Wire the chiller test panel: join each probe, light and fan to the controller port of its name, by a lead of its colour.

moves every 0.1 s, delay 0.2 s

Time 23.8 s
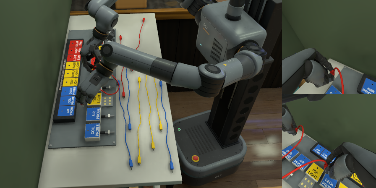C548 R449714488516596478402513486000t516543622i525563625m506546622r486542557e510656583 L442714440466594504545512588000t516462624i525440626m506454621r486456556e549671424

R500500501500501500500 B500500422
B500500419
L501500501 B500500419
Rt508535479i498474488 B500500420
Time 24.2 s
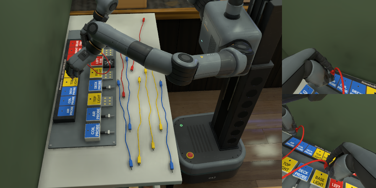C548 R445714524510596475401513509000t516543622i525563625m506546622r486542557e526656604 L428714479468594511563512576000t516462624i525440626m506454621r486456556e527671441

B500500423
B500500428
B500500435
B500500442
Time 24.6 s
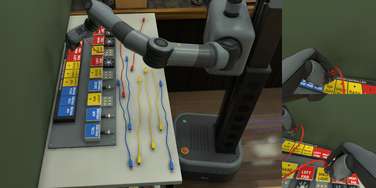C548 R449714563504596474406513532000t516542622i525563625m506546621r486542557e546656622 L422714523471594518579513560000t516462624i525440626m506454621r486456556e510671462

B500500451
R500499498 L500499498 B500500461
B500500472
B500500483
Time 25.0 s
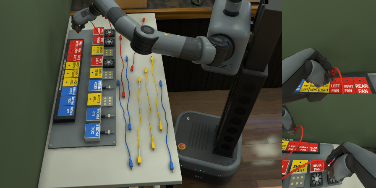C548 R458714589500596473413513547000t516542622i525563625m506546621r486542557e562656630 L425714555475594523588513546000t516462624i525440626m506454621r486456556e502671478

R499500497500499500500 L499500497
hold
R500500499
hold
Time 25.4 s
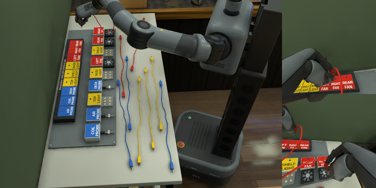C548 R461713595499596473414513550000t516542622i525563625m506546621r486542557e565656632 L426714562476594524590513542000t516462624i525440626m506454621r486456556e500671481

hold
R499500501 L500500502
R492500501497499502500 L496500507504498499500
R483502501494498503500 L491501514507496499500
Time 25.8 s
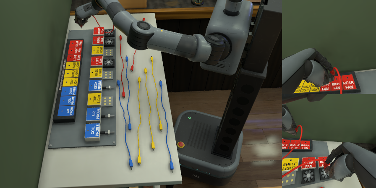C548 R460713595499596473414513550000t516542622i525563625m506546621r486542557e565656631 L426714562476594524590513542000t516462624i525440626m506454621r486456556e500671481

R474506503491497504500 L486505522511494498500
R468510502488497505500 L482510526513492498500
R468516499487497506500 L478516524514492498500t506478491i498520492m500503498r500501500
R470523493488497507500 L477521519514492498500t506474489i498522491m500505497
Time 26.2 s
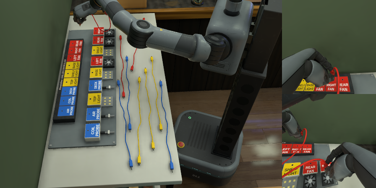C548 R452715595496593463412514545000t516542622i525563625m506545621r486542557e560665632 L421715569476591534587505549000t516462624i525440626m506454621r486456556e500675490

R476530487489497506500 L479530509513493498500t507470486i498524489m500507496
R482536483491497505500 L481535501511494499500t508467483i498527488m500508495
R489536484493498504500 L485535495508495499500t509463480i498529486m500509494
R495532486495499503500 L491531494506497500500t508464481
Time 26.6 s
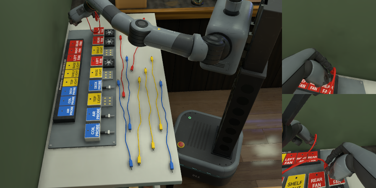C548 R440725591491585448409514539000t516542622i525563625m506545621r486542557e553679630 L412726576474584547581492558000t516462624i525440626m506455620r486457556e500684498

R499525491497500502500 L495525494504498500500t508469485i498527488m500506496
R500519494 L498519495t507475489i498523490m500503498r500499499
R500512497 L499513497t503479492i499517494m500501500
R501509498 L500508499
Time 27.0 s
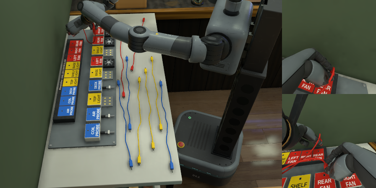C548 R438738586489581442408513536000t516542622i525563625m506545621r486542557e551687629 L408738574472580552578487561000t516461623i525440626m506456620r486457556e499689497

R501504499 L500504500r500500501
hold
hold
hold
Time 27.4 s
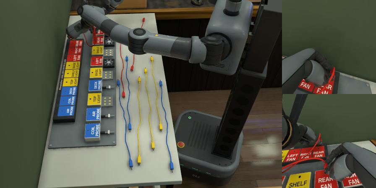C548 R438741585489581442408513536000t516542622i525563625m506545621r486542557e551688629 L408741573472580552578487561000t516461624i525440626m506455621r486456556e499691497

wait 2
R500502499499500500500 L501501500500500501500
R500504498498500500500 L502504499499500502500
R500505497 L502505499
R500505498499500501500 L501505499
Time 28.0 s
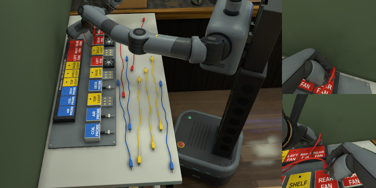C548 R438742584489580441408514536000t516542622i525563625m506545621r486542557e551689629 L408742573471580552578489561000t516461624i525440626m506455621r486457556e499691496

R500506499 L500504500
R500505499 L500503500
R500504499 L501503501
R501504500 L501504500
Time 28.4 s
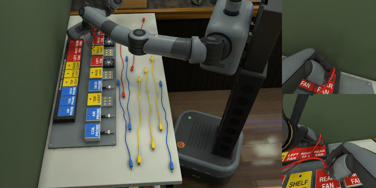C548 R438744584488580441408513536000t516542622i525563625m506545621r486542557e551690629 L408744573471580552578490561000t516461624i525440626m506455621r486457556e499691496

R501504500 L500505500
R500504500 L500505500
R500506500
R500507500
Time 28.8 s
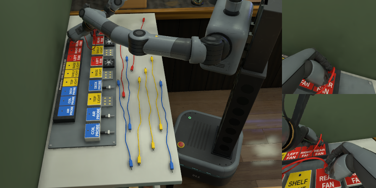C548 R438746584488580441408513536000t516542622i525563625m506545621r486542557e551691629 L408746573471580552578490561000t516461624i525440626m506455621r486457556e499692497

hold
R500505500500500499500 L499501500
hold
hold
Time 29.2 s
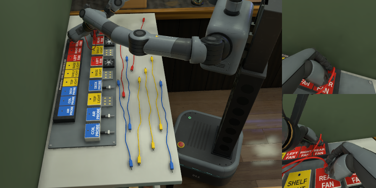C548 R438746584488579440408513536000t516542622i525563625m506545621r486542557e551692629 L409746573470580552578490561000t516461624i525440626m506455621r486457556e499692497

Rt507535480i498473488m500487491
L500500500500501500500
L499500499500506500500
L497500498500511500500
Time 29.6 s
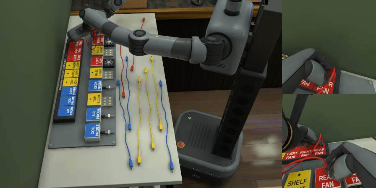C548 R438746584488579440408513536000t516542622i525563625m506545621r486542557e551692629 L409746573471580552579490561000t516461624i525440626m506455621r486457556e499692497

L497500498500513500500
L498500499500513501500
L498500499500508501500
L499501500500503500500
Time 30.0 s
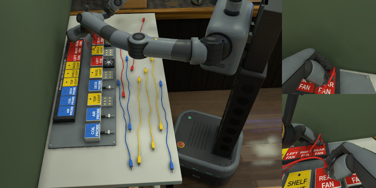C548 R438746584488579440408513536000t516542622i525563625m506545621r486542557e551692629 L408746573480580556588490546000t516461624i525440626m506455621r486457556e498694492

hold
hold
hold
hold
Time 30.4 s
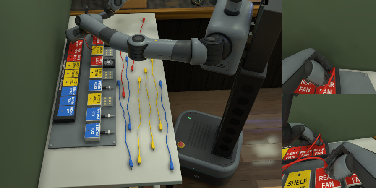C548 R438747584488579440408513536000t516542622i525563625m506545621r486542557e551692629 L408746573482580556589490544000t516461624i525440626m506455621r486457556e498694491

L498500500500506500500
L497500499500511500500
L497500498500513500500t504476490i498519493m500504498
L497500498500513500500t504478492i498518494m500503499
L497500499500508501500
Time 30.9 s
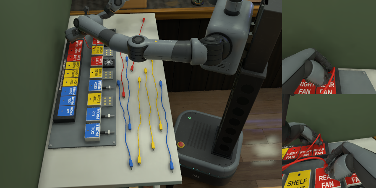C548 R438747584488579440408513536000t516542622i525563625m506545621r486542557e551692629 L408746573488581558594490534000t516461624i525440626m506455621r486457556e498697489

L499501500500503500500m500503498
hold
hold
hold
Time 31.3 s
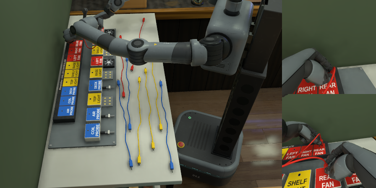C548 R438747584488579440408513536000t516542622i525563625m506545621r486542557e551692629 L408746572494581559597490524000t516461624i525439627m506454622r486457556e498698489

hold
L499501500
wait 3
R500505499 L499496500
L499492500
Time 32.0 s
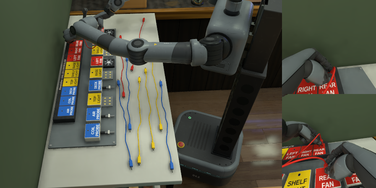C548 R438747584488579440408513536000t516542622i525563625m506545621r486542557e551692629 L408746572494581559597490524000t516461624i525439627m506454621r486457556e498698489

R501508499 L499490500
R501511499 L499492500
R502513499 L499494500
R502515499500501499500 L499497500500500500500
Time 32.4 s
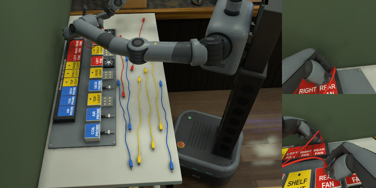C548 R438747584487579440408513536000t516542622i525563625m506545621r486542557e551692629 L408742572494580559597490524000t516461624i525439627m506454621r486457556e498696489

R502514498500505499500 L499499500
R503516498501510498500e498482496
R504517497501514498500e495473492
R504516497501515497500t507537478i498475490e495472489
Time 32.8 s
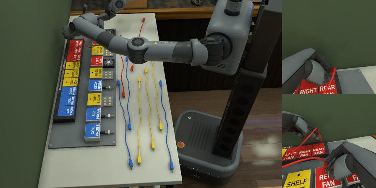C548 R438748583482578441411512543000t517543622i525564625m506545621r486542557e551689629 L408741572494580559597490524000t516461624i525439627m506454621r486457556e498696488

R503512498501510497500
R502508499 L498503501
R502504499
R501500499
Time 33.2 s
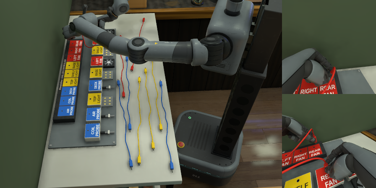C548 R439748583474579444418512556000t516544622i525565625m506545621r486542557e550679627 L408741572494580559597490524000t516461624i525439627m506454621r486457556e498696488

R501499499
R501498499
hold
Ri498472489m500486491
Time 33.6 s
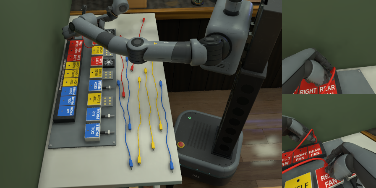C548 R439748583475579445418513556000t516544622i525565626m506545621r486542557e550679626 L407742572494580559596490524000t516461624i525439627m506454621r486457556e498696488

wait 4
L502499499
hold
hold
L501499500
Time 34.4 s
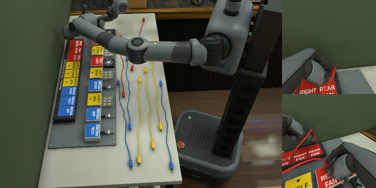C548 R439748583475580445418513556000t516544622i525565626m506545621r486542557e550679626 L408742572494580559596490524000t516461624i525439627m506454621r486457556e498696488

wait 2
R501500500 L499501497
L499502495
L499503494
L499504494
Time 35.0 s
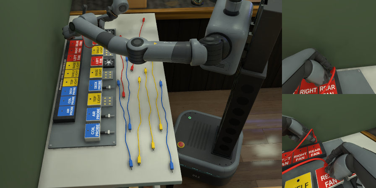C548 R439748583475579445418513556000t516544622i525565626m506545621r486542557e550679626 L407742572494580559597490524000t516461624i525439627m506454621r486457556e498696488

L499505495499500501500
L499506496
L499506498
L499506498
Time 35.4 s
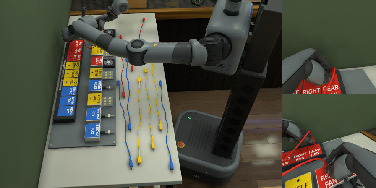C548 R439748583475579445418513556000t516544622i525565626m506545621r486542557e550679626 L407744569493581558597491524000t516461624i525439627m506454621r486457556e498697486

L500505500
L501505500
L501505500
L500504499
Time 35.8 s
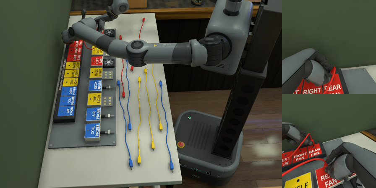C548 R439748583475579445418513556000t516544622i525565626m506545621r486542557e550679626 L406746569493581558597491524000t516461624i525439627m506454621r486457556e498698486

L500505500
L501507500t504475489i498522492m500505497
Lt505471486i498524490m500507496
Lt505467483i498526489m500509495
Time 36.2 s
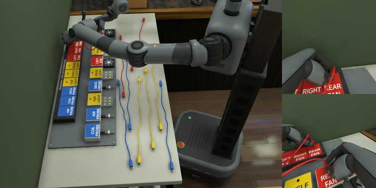C548 R439748583475580445418513556000t516544622i525565626m506545622r486542557e550679626 L406747569493581559597491524000t516461624i525439627m506454621r486457556e498699486

L500506500t506464480i498528487m500510493
Lt507461477i497530486m500512492
Lt508460475i497531485m500512491
R500501499 L500506500t508460476
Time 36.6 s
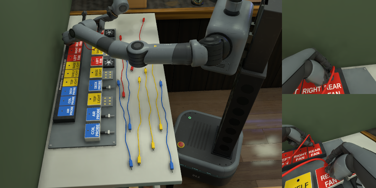C548 R439748583475579445418513556000t516544622i525565626m506545622r486542557e550679626 L407748569493581559597491524000t516459623i525439627m506455621r486457556e498699486

L500507500
R501502500 L501509500
R501503500 L502512500
R500504500 L502515500
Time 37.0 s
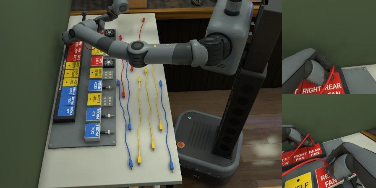C548 R439748583475579445418513556000t516544622i525565626m506545622r486542557e550679626 L407748569493580559597491524000t516459623i525439627m506455621r486457556e498699486

L501515500499499499500
R500505499 L502517501499495498500
L503519502499490498500
L503516503499486498500
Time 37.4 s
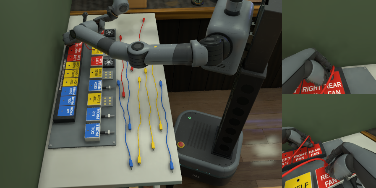C548 R439748583474579445418512556000t516544622i525565626m506545622r486542557e550679626 L407749568491580559596491526000t516459623i525438627m506455621r486457556e498699486

L504515502498485498500
L503511502498490498500
R500503500 L502507501
R500502500 L501503500
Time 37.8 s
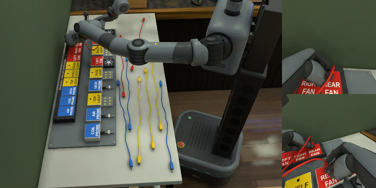C548 R439748583474579445418512556000t516544622i525565626m506545622r486542557e550679626 L408750569480580557590492543000t516457622i525437627m506455620r486457556e498696488

R500501500 L501499500
R501500500 L501498501
L501497501
R501500499
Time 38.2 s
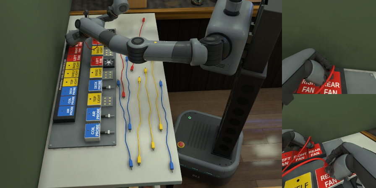C548 R439748583475579445418513556000t516544622i525565626m506545622r486542557e550679627 L408749569480580556589491545000t516457622i525437627m506455620r486457556e498695488

hold
hold
hold
Rt504523489i499482494m500491495 L501499500t507464478i497531487m500511493r500501501
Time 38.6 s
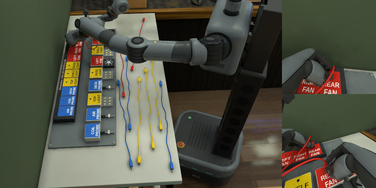C548 R439748583475579445418513556000t516544622i525565626m506545622r486542557e550678626 L408749569481581556589491545000t516457622i525437627m506455620r486457556e498695488

Rt501504498i500497499m500498499 L501500500t504478489i498521492m500501498r500502504
Rt500499500i500501500m500501500 Lt502501499i500505497m500487503r500503506
Rt500499500i500501500 Lt501513501i500499497m500481504r500501505
Rt499499500i500501500m500502500 Lt501515501r500500506
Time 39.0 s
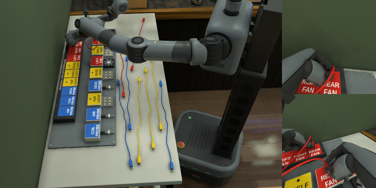C548 R439748583475580445418513556000t517542622i525566626m506546622r486542557e550679626 L408749569480581556589491545000t516458622i525437627m506453621r487458559e498695488

R501499501t499498500i500501500 L501498498t501514501i500500498m500486504r500500505
R502491507t499492500i500504499m500511501r500499503 L502491493499500500500t500505501m500494502
R504481513502500500500t499489501i500504499m500514502r500499505 L503481486497500499500t500500501i500502499m500499500
R506468514505499499500i500502499m500513502r500499505 L504468483495500499500t500498500
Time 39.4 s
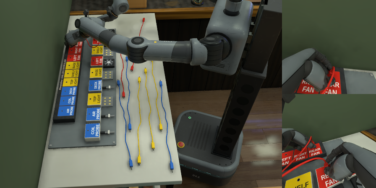C548 R439748583476580445418514556001t517541622i525569626m506548622r486542557e551678627 L408749569481581556589490545021t517472623i525434624m506435625r487459566e498694487

R507460514508498499500t500494501i500498499m500507501r500499505 L504458483492500499500i500501501
R506454513512497498500i500495499m500503500r500499505 L505451483489501498500i500500501
R506453511515496497500i499495500m500502500 L506449483486502498500
R506453509516495497500i500495500 L507451483483502497500
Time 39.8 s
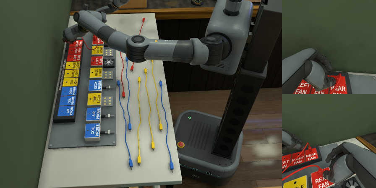C548 R441734590477584452417509555020t516530623i526570625m506563624r487541564e555669629 L409734561482586548589493546019t517471624i525436624m506435624r487459567e498685482

R508456508518495497500r500500501e507470489 L509455481482502497500
R509462508519495497500 L514462479481502497500
R511469506519495497500 L517469476481501497500
R512478504519495497500 L521478472481501497500
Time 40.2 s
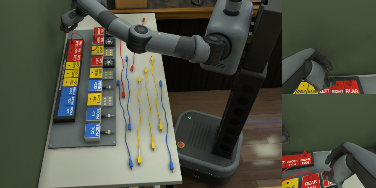C548 R445714595483595473414499551019t517529624i525565625m506564624r487540566e558657625 L413714553487596527590500543019t517471623i525436625m506435624r487459567e500673483

R513485503519496497500 L525486469481502497500
R515493501519496497500 L530494466481502497500
R517499500519495497500 L533500464482502497500
R517506499518495497500 L536506462482501496500
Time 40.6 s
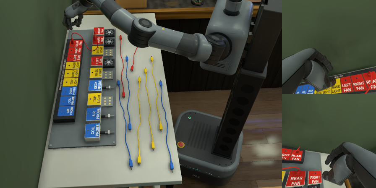C548 R450706598488599499411490543019t517529624i525564625m506564624r487540567e561649621 L423705540492600500591507540019t517471623i525436625m506435624r487459567e503666476

R516511499517496497500 L537512463482501496500
R516515498517496497500 L537517464483502497500
R516518498516496497500 L537520464484502497500
R515522497516496497500e497492484 L536523465484501496500
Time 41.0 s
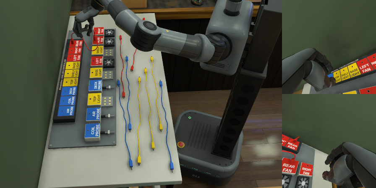C548 R457709598491596525407483533019t517529624i525564625m506564624r487540567e562644617 L439708524496597475593513535019t517471623i525436625m506435624r487459567e506662464

R515524497516496497500e495493481 L536525467484501496500
R514527497515497497500 L536529469485501497500
R513529496515497498500 L536531470485501497500
R511532495515496498500 L536534471485501497500e504499493
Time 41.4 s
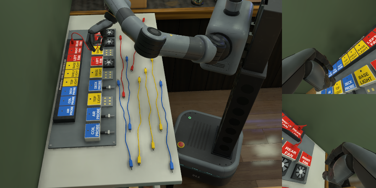C548 R464718598493588547405480523019t517529624i525564625m506564624r487540567e560641610 L455717508500589454594516530019t517471623i525436625m506435624r487459567e509663455

R510534495515496497500 L535536473485501497500e503492502
R510538495515497497500 L534539476485501497500e500488510
R509540495515497498500 L532541478485501496500e495490520
R507540495513496498500 L525540482487501497500e492495527
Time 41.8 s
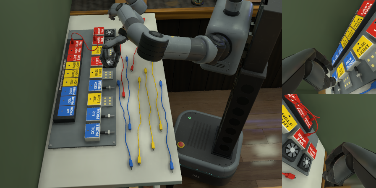C548 R469732597493576565403480514019t517529624i525564625m506564624r487540567e553644600 L470730496501576435595518524019t517471623i525436625m506435624r487459567e511660455

R505537497512497498500 L518537487489501497500e489503528
R503530498509498498500 L511530493492500498500
R501521499505499499500 L506522497495500499500
R501511499502499500500 L502512499
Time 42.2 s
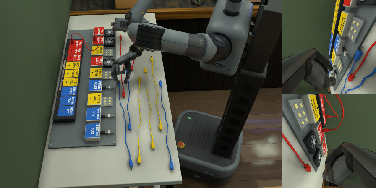C548 R471747595492562578402480505019t517529624i525564625m506564624r487540567e545653590 L480746489503563422597518518019t517471623i525436625m506435624r487459567e506661466

hold
R501500500 L501500500
hold
hold
